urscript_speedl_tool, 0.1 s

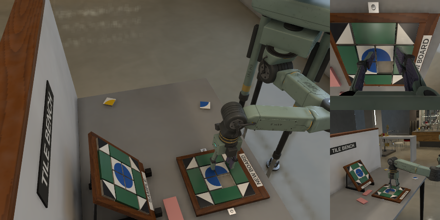R 212 836 598, 0 100 0, 97 0 25, 56. Base. Camera 885, 0 69 73, 100 0 0

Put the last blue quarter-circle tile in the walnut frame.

speedl(in_tool([0.114, 0.012, -0.080, 0.22, -0.19, 0.18]), a=5)
rq_move(120)
set_base([0.000, 0.000, 0.00])
